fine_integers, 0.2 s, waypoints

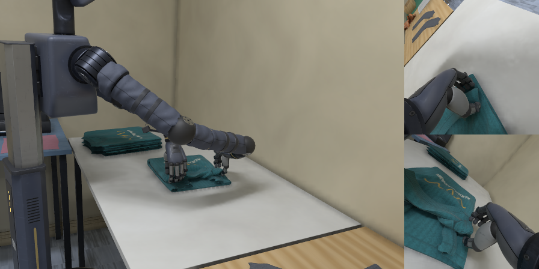R 581 -271 44, 8 31 -95, 24 92 32, 42, tips 15 18 124, 20 75 125, 4 75 125, -12 74 122, -27 76 109. L 359 -223 43, 7 25 -96, 24 94 26, 42, tips 15 -18 124, 21 -75 125, 4 -75 125, -13 -74 122, -28 -76 109. Base. Camera -418 -1366 603, 61 75 -27, 78 -62 5
58070,-27135,4395,3860,30362,4975,4204,1529,1801,12414,2048,7523,12545,394,7486,12511,-1244,7433,12167,-2716,7560,10923,35905,-22255,4342,3823,30562,4079,4187,1468,-1802,12409,2110,-7508,12537,436,-7469,12515,-1252,-7433,12169,-2774,-7592,10950,0,0,0

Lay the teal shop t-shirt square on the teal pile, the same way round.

57913,-27506,4511,3887,30596,3999,4085,1528,1849,12415,2087,7430,12545,393,7470,12518,-1261,7494,12160,-2711,7620,10909,35794,-22697,4580,3843,30710,3225,4091,1461,-1923,12422,2102,-7465,12531,438,-7455,12484,-1291,-7375,12163,-2703,-7528,10882,-2,0,0
